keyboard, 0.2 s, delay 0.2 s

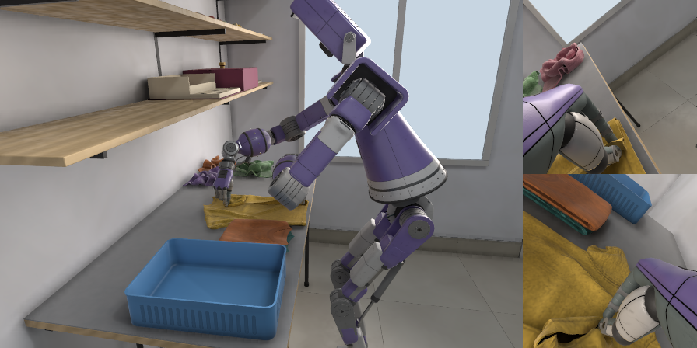R -159 544 1262, 0 100 0, -30 0 -95, 0, tips 16 41 123, 16 55 124, 7 45 63, -10 43 56. L 151 546 1263, 1 100 0, -26 0 -97, 0, tips 16 -39 122, 17 -54 123, 6 -45 63, -10 -43 56. Base. Camera 569, -1 32 95, 100 3 0

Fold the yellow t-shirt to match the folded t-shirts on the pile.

R> a1 r1 z13 thumb 0 -12 1 index -1 11 1 middle 0 -1 3 ring 0 1 3 L> r1 s1 z13 thumb -1 11 1 index -2 -10 1 middle 0 0 6 ring 0 0 4
